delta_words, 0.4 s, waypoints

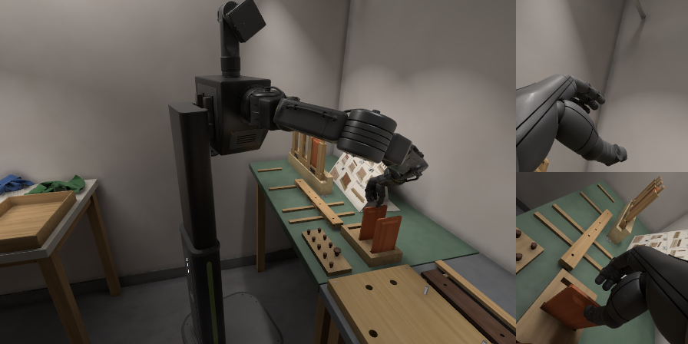R 389 449 796, 0 100 0, -23 0 97, 31, tips 13 18 104, 18 61 105, 3 61 105, -10 61 102, -23 62 92. L 201 225 1357, 97 12 19, 6 69 -72, 62, tips 13 -2 104, 18 -77 105, 3 -77 106, -11 -78 102, -23 -78 91. Base. Camera 640, 0 39 92, 100 0 0

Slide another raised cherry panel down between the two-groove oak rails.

R right 1 down 56 close 1m500500500l499499500 L right 0 tipaway 0t500500500i500499500m500500500r500500500l500499500 B500500500
